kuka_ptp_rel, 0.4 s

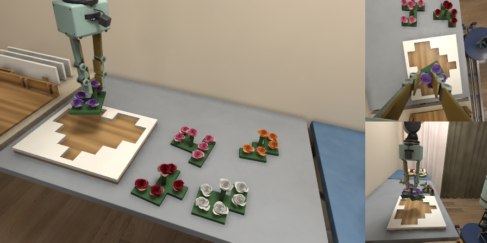R joints 30 46 94 -1 41 117, 750 -420 193, -2 -1 -100, -56 83 1, 38. Torso joints 193. Base. Camera -2 -369 589, 72 -36 -59, -40 -91 8

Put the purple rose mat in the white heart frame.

PTP_REL {A1 -4.65, A2 3.08, A3 -5.79, A4 0.14, A5 2.67, A6 23.06}
GRIP(35.3)
